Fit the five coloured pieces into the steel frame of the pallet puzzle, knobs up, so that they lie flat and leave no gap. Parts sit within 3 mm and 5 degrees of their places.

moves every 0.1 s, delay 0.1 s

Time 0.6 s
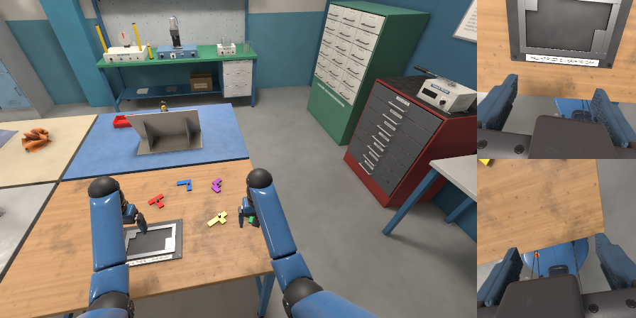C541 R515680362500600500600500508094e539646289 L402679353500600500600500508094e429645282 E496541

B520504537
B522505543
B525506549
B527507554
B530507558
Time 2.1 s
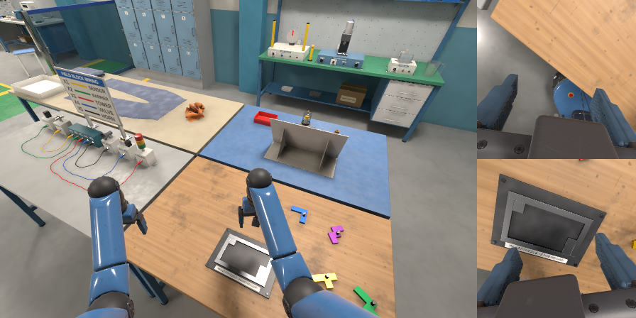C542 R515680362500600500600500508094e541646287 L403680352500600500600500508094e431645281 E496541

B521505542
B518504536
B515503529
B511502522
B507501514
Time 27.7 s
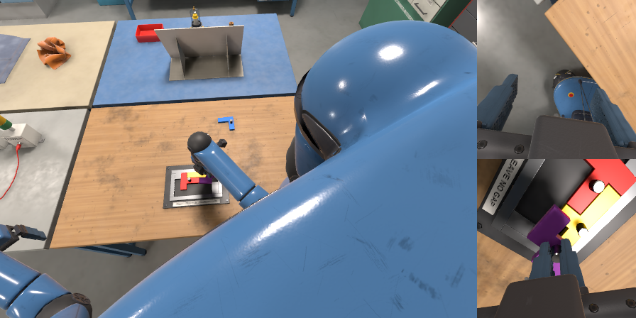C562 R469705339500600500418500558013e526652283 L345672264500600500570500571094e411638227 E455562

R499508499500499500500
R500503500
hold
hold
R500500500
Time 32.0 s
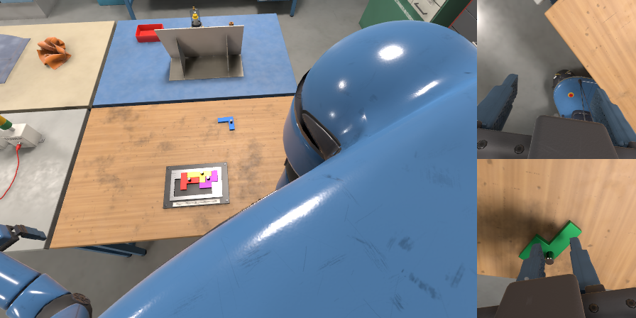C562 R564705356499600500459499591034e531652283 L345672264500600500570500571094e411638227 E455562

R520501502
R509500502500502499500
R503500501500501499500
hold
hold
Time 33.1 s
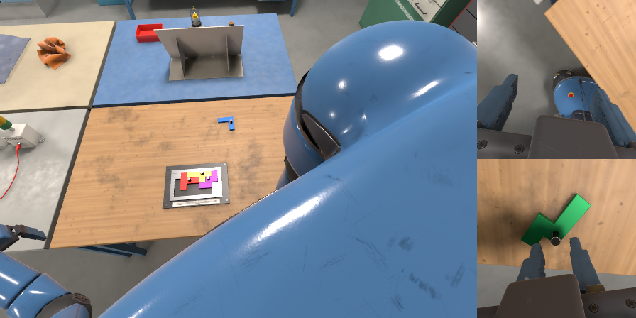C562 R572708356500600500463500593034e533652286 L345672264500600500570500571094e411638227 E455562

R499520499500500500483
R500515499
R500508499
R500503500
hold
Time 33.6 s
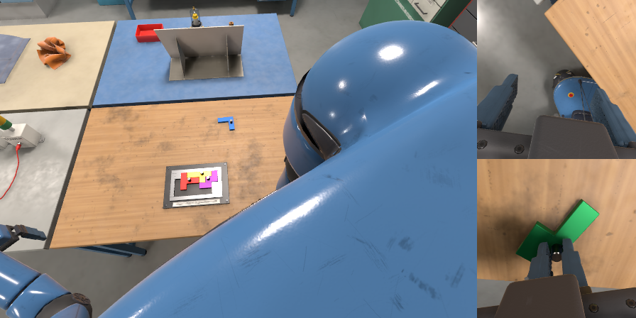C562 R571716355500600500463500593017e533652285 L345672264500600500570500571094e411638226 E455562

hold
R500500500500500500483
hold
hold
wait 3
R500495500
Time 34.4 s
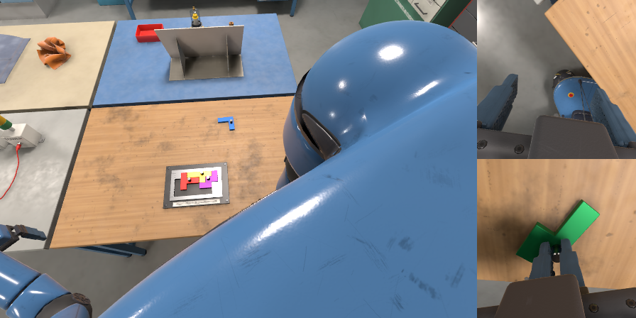C562 R571716355500600500463500593013e533652285 L345672264500600500570500571094e411638227 E455562

R499489499500501500500
R493479498500505500500
R485472497500510500500
R475476500500518500500
R467484505500525500500
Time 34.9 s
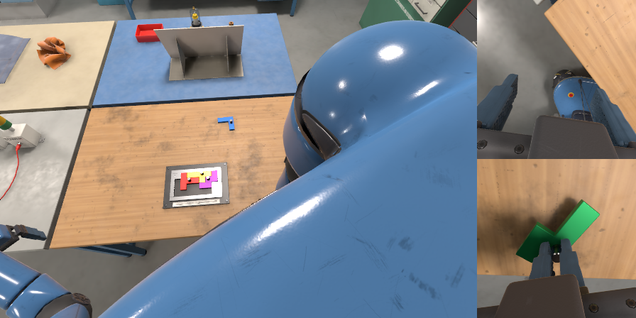C562 R568707354500600500471500596013e531652283 L345672264500600500570500571094e411638226 E455562

R462493510500528501500
R459498513500530501500
R454500513500531501500
R450500511500531501500
R446499507500531501500
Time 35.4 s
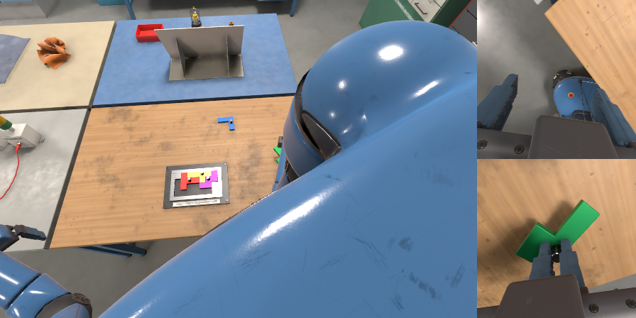C562 R546703359501600500524500597013e530652281 L345672264500600500570500571094e411638226 E455562

R443499503500531501500
R440500498500530501500
R438500494500530501500
R438499488500531501500
R439499483500531501500
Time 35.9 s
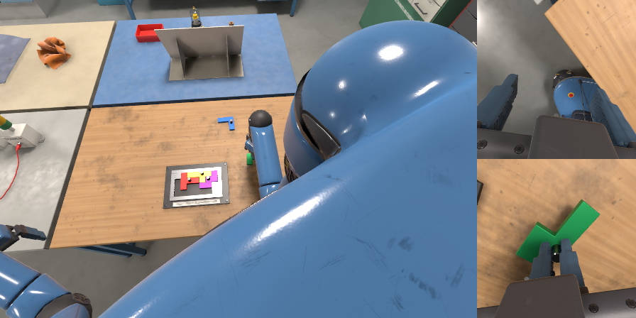C562 R515703360501600500573499568013e529652282 L345672264500600500570500571094e411638227 E455562

R441500478500531501500
R444500474500531501500
R448499470500531501500
R453499468500531501500
R458500467500531501500
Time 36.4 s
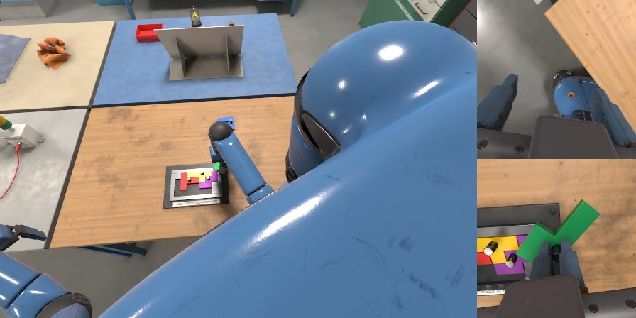C562 R483703347501600501599499515013e528652281 L345672264500600500570500571094e411638226 E455562

R462500466499531501500
R468500467499530501500
R472500469500530501500
R474501475500527501500
R476503483500522501500
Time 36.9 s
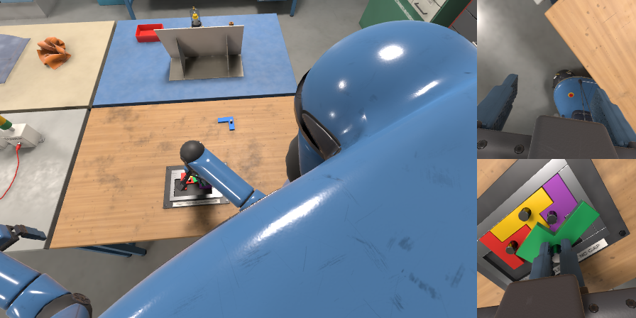C562 R464703329501600500591500458013e527652281 L345672264500600500570500571094e411638226 E455562

R483509491499514500500
R491513497499507500500
R496512499500503501500
R499507500
R501503500
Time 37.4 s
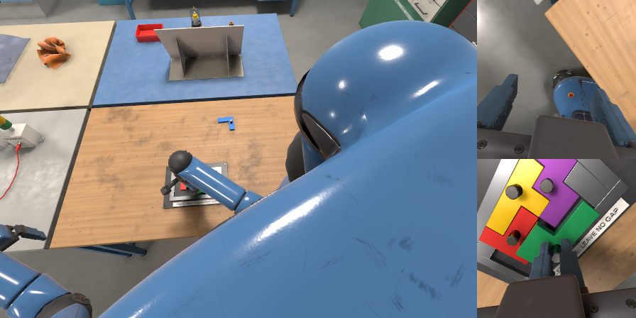C562 R456708324500600500578500438013e524652282 L345672264500600500570500571094e411638226 E455562

hold
hold
hold
R500500500
R500501500
R500503500
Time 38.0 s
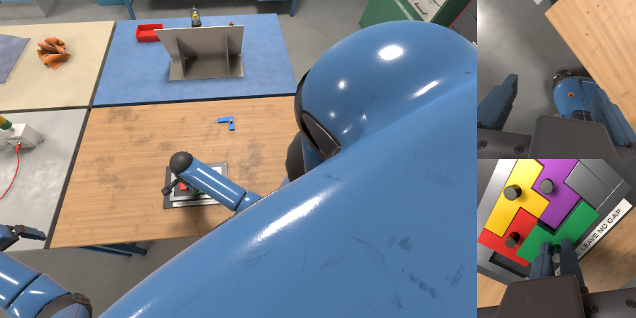C562 R456709324500600500578500438013e525652282 L345672264500600500570500571094e411638226 E455562

R500504500
R501505499
R501505499
R501506499
R500505500
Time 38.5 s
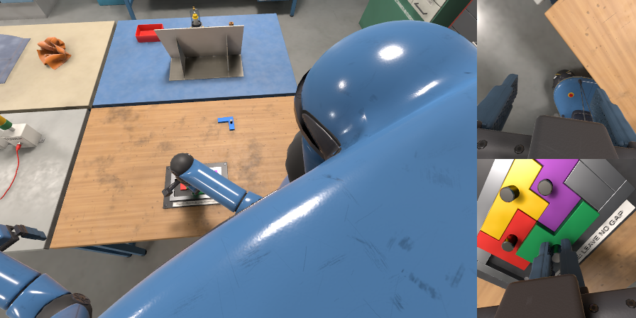C562 R456712324500600500578500438013e525652282 L345672264500600500570500571094e411638227 E455562

R500503500
hold
hold
R501500500500500500512
hold
R500500500
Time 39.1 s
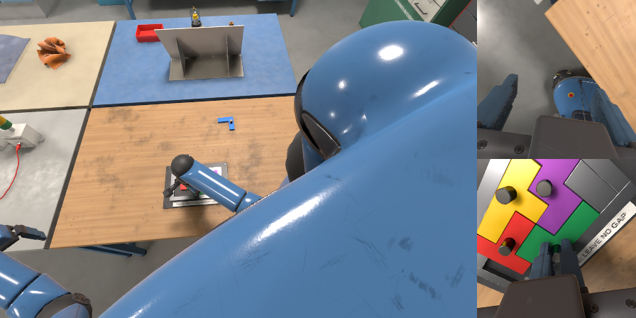C562 R456714324500600500578500438013e525652282 L345672264500600500570500571094e411638227 E455562

hold
R500499500
R500495500
R501490500500499500509
R503483504
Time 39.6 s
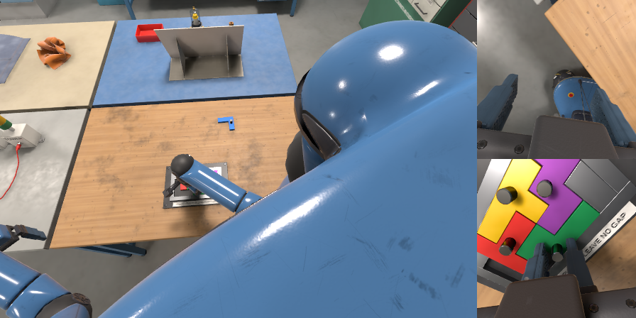C562 R456713324500600500578500438025e525652282 L345672264500600500570500571094e411638227 E455562

R505478512501499500500
R510484527501498499500
R516494541502497498500
R520499552502496498500
R522499558503495498500
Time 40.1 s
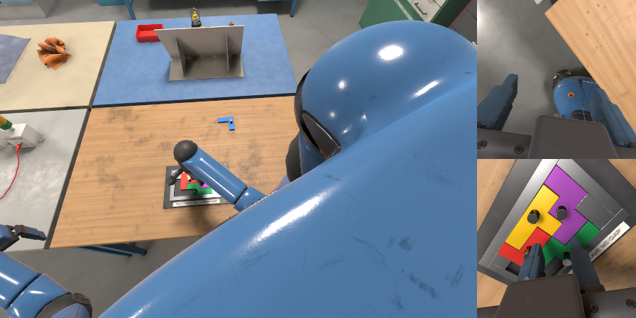C562 R461705335501600502580500441034e523652285 L345672264500600500570500571094e411638227 E455562

R523500560503495498500
R523500559503495498500
R524499559504495497500
R524499560504495497500
R523499560504495498500
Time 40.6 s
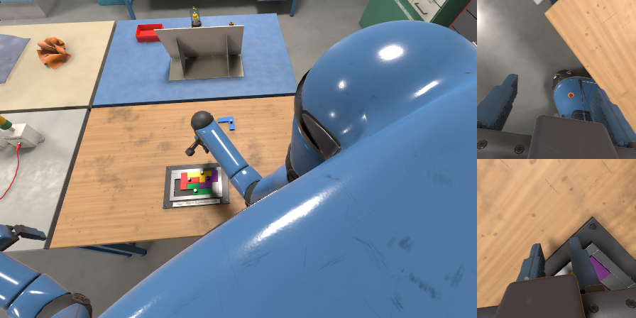C562 R473705367504600506586500448034e517649298 L345672264500600500570500571094e411638226 E455562

R523500560504495499500
R523500560504495498500
R522499558504496498500
R520499552503496499500
R517499544503496499500
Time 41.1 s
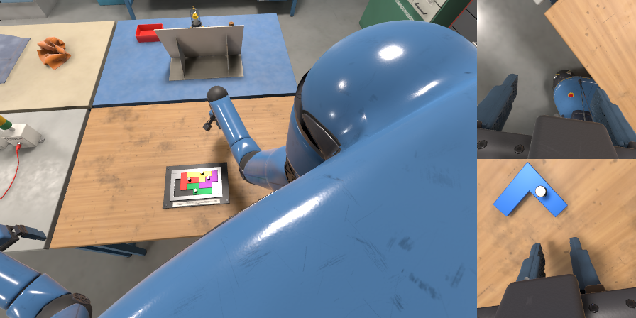C562 R486705400506599513590500456034e513641319 L345672264500600500570500571094e411638226 E455562

R511499529
R505499514502499499500
R501499505
hold
hold
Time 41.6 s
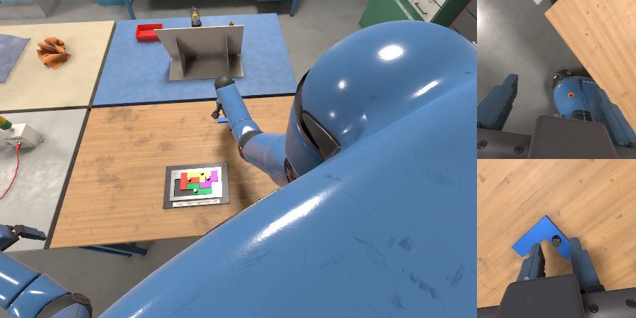C562 R491705414507598516591500460034e512635329 L345672264500600500570500571094e411638226 E455562

hold
hold
R500501501
R500507501500499500500
R500513501
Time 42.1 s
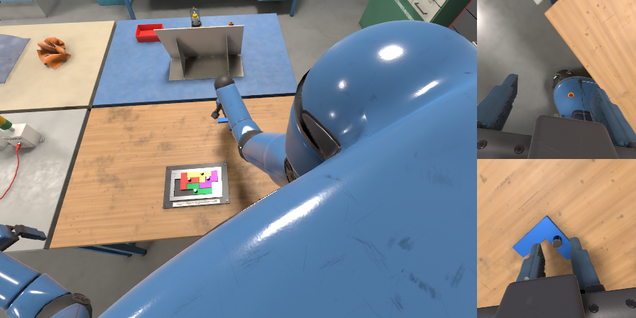C562 R491706414507598516592500460034e512635330 L345672264500600500570500571094e411638226 E455562

R500518500
R501520500500500501483
R500515500
R500508500
hold
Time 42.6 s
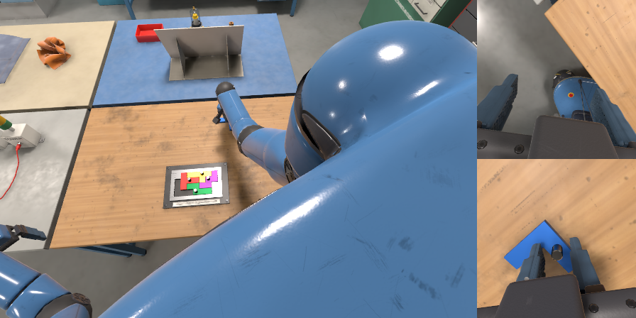C562 R491714414506599516592500460034e512633332 L345672264500600500570500571094e411638226 E455562

hold
R500500499500500500478
hold
R500500500
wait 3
R500496500
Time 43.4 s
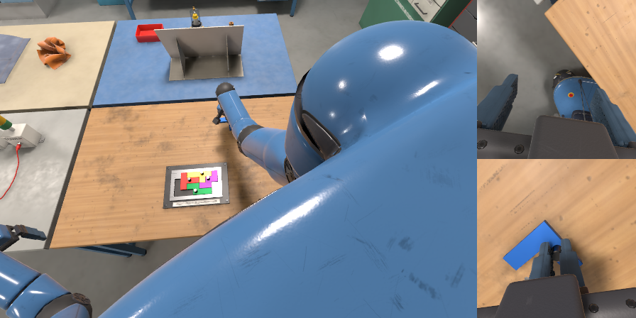C562 R491715414506599516592500460013e511632333 L345672264500600500570500571094e411638227 E455562

R499489499500498500500
R495478494500492500500
R491471486500485500500
R484475475500475500500
R477484466500465500500
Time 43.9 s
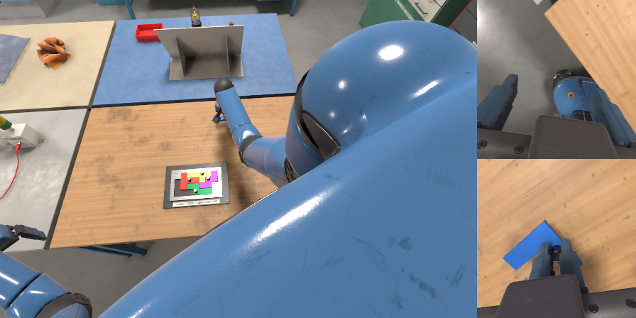C562 R488705410504598517597500477013e513637326 L345672264500600500570500571094e411638226 E455562

R472493461500459500500
R471498458500456500500
R471500458500455500500
R471500458500455500500
R471500457500456500500
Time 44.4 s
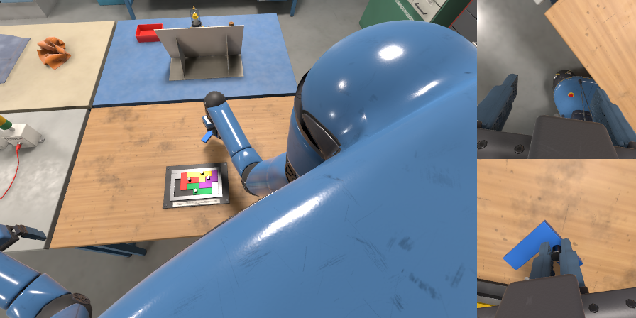C562 R473702388491598515584500554013e515646309 L345672264500600500570500571094e411638226 E455562

R472500456499456500500
R472500457499455500500
R472500457500455500500
R473500456500456501500
R473500457499456501500
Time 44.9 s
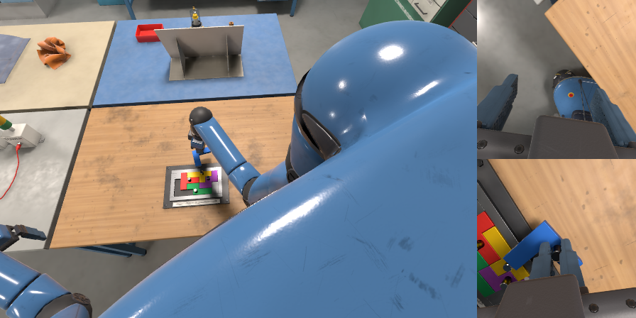C562 R457703364483599503515499599013e515649299 L345672264500600500570500571094e411638226 E455562

R474499457499456500500
R474499457500456500500
R474500456499456500500
R475500458499457500500
R478500463500462500500
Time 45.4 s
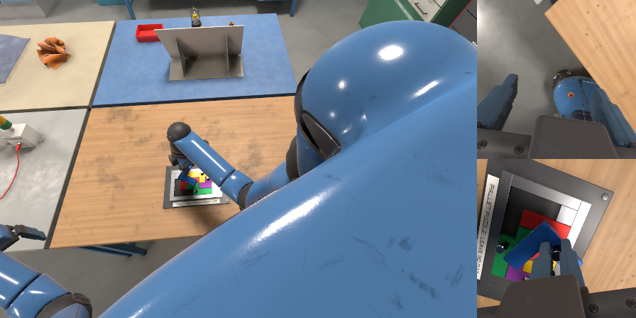C562 R443703340487599489436500577013e512649295 L345672264500600500570500571094e411638227 E455562

R482502470500469500500
R489508481499480500500
R495513491499490501500
R499512497500496501500
R500508500
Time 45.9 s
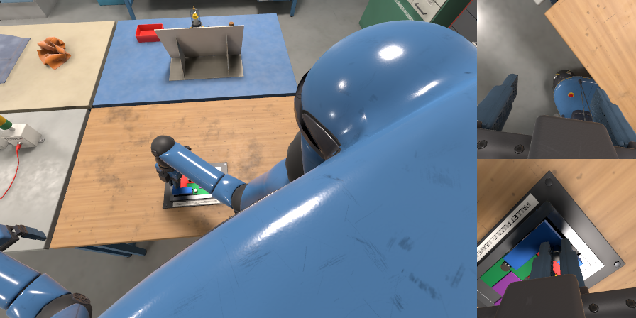C562 R436707328493598484410500544013e508648294 L345672264500600500570500571094e411638227 E455562

hold
hold
hold
R501501500
R501502499
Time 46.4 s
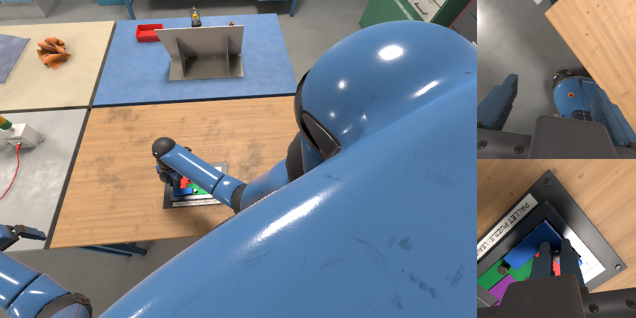C562 R436708328492599485410500543013e508648294 L345672264500600500570500571094e411638227 E455562

R501503499
R500504500
R500505500
R500504500
R500505500
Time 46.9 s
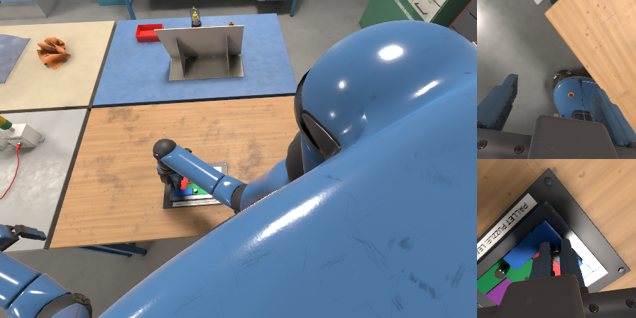C562 R436711328492599485410500543013e508648294 L345672264500600500570500571094e411638227 E455562

R500505500
R500503500
hold
hold
R500500500500500500512
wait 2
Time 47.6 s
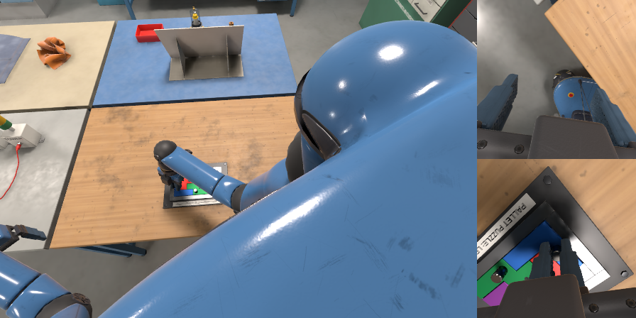C562 R436713328493599484410500543013e507648294 L345672264500600500570500571094e411638227 E455562

hold
hold
hold
R500498499
R500495499
R501485502500501500540
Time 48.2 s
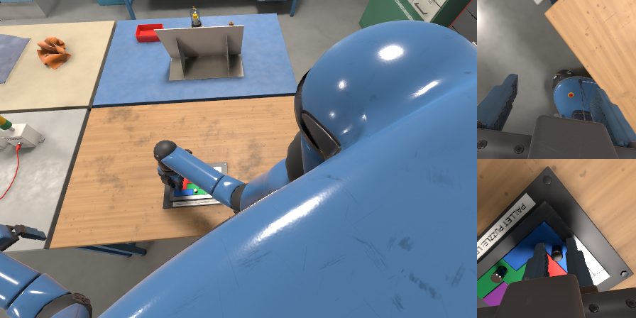C562 R436713328493598484410500543025e507648294 L345672264500600500570500571094e411638227 E455562

R503472506501501500540
R508462516502504499540
R514455531503509497540
R520456545505512496540
R524465556506514496534
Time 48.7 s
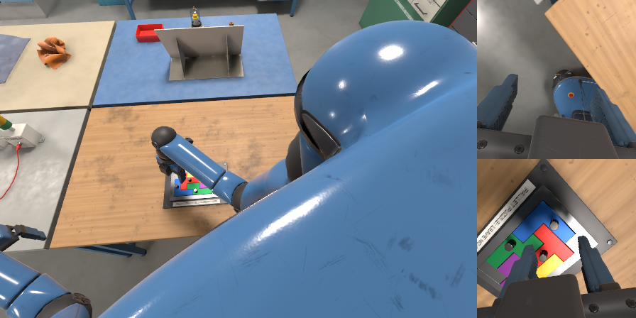C562 R440696336493599488413500550060e508648296 L345672264500600500570500571094e411638227 E455562

R525477557506515496500
R523489552505514495500
R518497539504511496500
R511499523503507497500
R505499510
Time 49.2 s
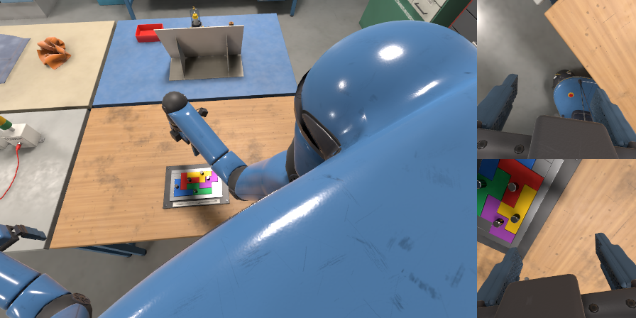C562 R451686363499600498428500570094e505644306 L345672264500600500570500571094e411638226 E455562

hold
hold
R500500500
hold
hold
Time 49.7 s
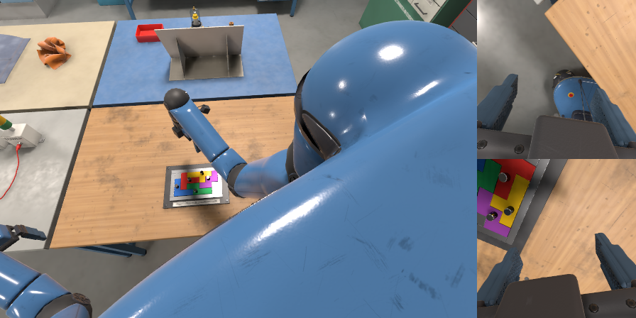C562 R453685365500600500430500572094e505644307 L345672264500600500570500571094e411638227 E455562

hold
hold
hold
hold
hold
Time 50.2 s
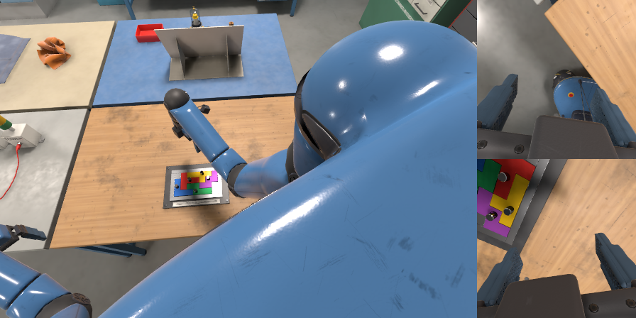C562 R453685365500600500430500572094e505644307 L345672264500600500570500571094e411638227 E455562

done
